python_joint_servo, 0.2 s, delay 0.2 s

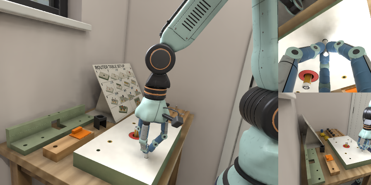R joints -12 -4 141 -4 32 -9, 255 59 52, 0 0 -100, 91 41 0, 4, tips 0 -8 146, 9 6 146, -9 5 146. Torso joints 171. Base. Camera 167 481 312, 29 -93 -23, -94 -32 10
arm.servo_j([-0.211, -0.073, 2.460, -0.066, 0.567, -0.157])
arm.gripper.move(0.004)
arm.move_thumb(0.000, -0.008, 0.146)
arm.move_index(0.009, 0.006, 0.146)
arm.move_middle(-0.009, 0.005, 0.146)
torso.move(0.171)
base.move(0.000, 0.000, 0.000)

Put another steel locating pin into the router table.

arm.servo_j([-0.210, -0.056, 2.470, -0.069, 0.540, -0.154])
arm.gripper.move(0.000)
arm.move_thumb(0.000, 0.005, 0.139)
arm.move_index(-0.006, -0.003, 0.136)
arm.move_middle(0.008, -0.005, 0.135)
